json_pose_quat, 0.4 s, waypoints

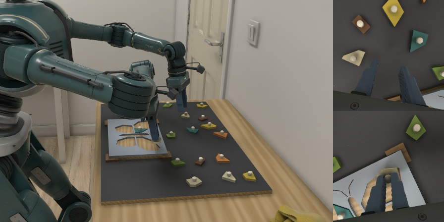R 413 -83 74, 21 -3 -98, -21 -98 -2, 11. L 541 135 82, 18 -9 -98, -48 -88 -1, 36. Base. Camera 281 -1110 571, 15 92 -37, 99 -14 4
{"right": {"position": [0.413, -0.083, 0.074], "rotation": [0.002, 0.989, -0.107, 0.105], "gripper": 0.011}, "left": {"position": [0.541, 0.135, 0.082], "rotation": [0.021, 0.964, -0.246, 0.097], "gripper": 0.036}, "base": [0.000, 0.000, 0.000]}

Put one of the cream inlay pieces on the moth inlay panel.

{"right": {"position": [0.409, -0.082, 0.071], "rotation": [0.007, 0.982, -0.154, 0.104], "gripper": 0.000}}
